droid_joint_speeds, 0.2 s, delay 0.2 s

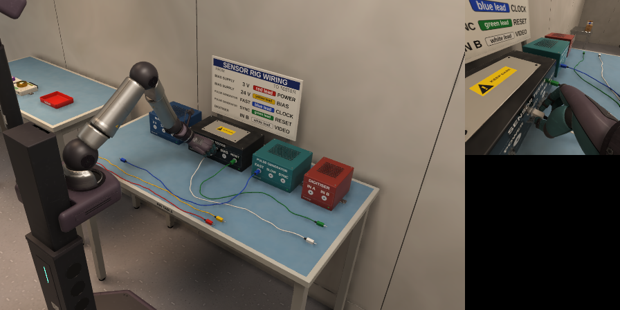R joints 11 51 16 98 75 -42 0, 657 -87 61, 55 8 -83, 15 -99 0, 5, tips 16 34 123, 15 63 126, 7 45 63, -10 43 56, -22 41 51. Torso joints 759. Base. Camera -628 -1135 1077, 69 49 -53, 60 -80 3

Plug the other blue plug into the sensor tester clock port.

[0.12, -0.38, 0.09, 0.58, -0.74, 0.28, 0.29, 0.85, 0.000, 0.001, 0.005, 0.000, -0.007, -0.001, -0.005, -0.002, 0.026, 0.001, -0.003, 0.019, -0.005, 0.004, -0.003, 0.000, -0.002, 0.000, 0.00]
